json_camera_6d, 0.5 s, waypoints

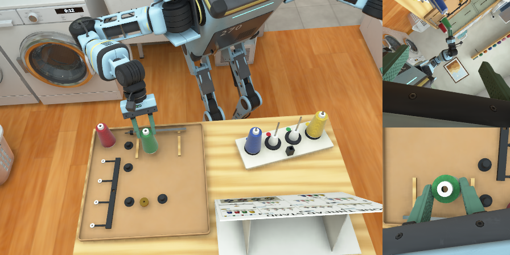R -152 16 1054, 17 88 45, -97 24 -10, 41. L 581 -169 905, -89 36 27, -24 14 -96, 110. Base. Camera 1008, -6 -56 -83
{"right": {"position": [-0.152, 0.016, 1.054], "rotation": [0.191, 0.416, -0.889, -0.967, 0.237, -0.096], "gripper": 0.041}, "left": {"position": [0.581, -0.169, 0.905], "rotation": [0.388, 0.921, 0.038, -0.237, 0.140, -0.961], "gripper": 0.110}, "base": [0.000, 0.000, 0.000]}

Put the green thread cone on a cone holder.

{"right": {"position": [-0.108, -0.044, 0.983], "rotation": [0.184, 0.410, -0.893, -0.968, 0.234, -0.092], "gripper": 0.031}, "left": {"position": [0.580, -0.169, 0.905], "rotation": [0.388, 0.921, 0.038, -0.237, 0.140, -0.961], "gripper": 0.110}, "base": [0.000, 0.000, 0.000]}
